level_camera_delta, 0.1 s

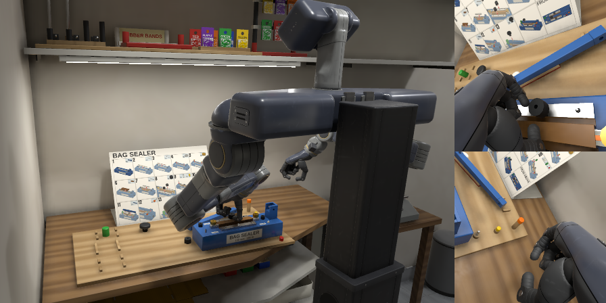R 279 478 1427, -1 100 0, -89 -1 47, 10, tips 17 30 107, 18 65 108, 7 44 74, -10 40 66, -22 39 60. L 25 575 1257, 0 100 0, 82 0 -57, 16, tips 17 -25 107, 17 -68 108, 7 -43 74, -10 -40 66, -21 -40 59. Base. Camera 657, 1 25 97, 100 -3 0

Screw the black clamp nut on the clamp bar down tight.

R500500500500500500501t500499500i500500500m500500500r500500500l500500500 L508501497500500500499t500500500i500500500m500500500r500500500l500501501 B500500500
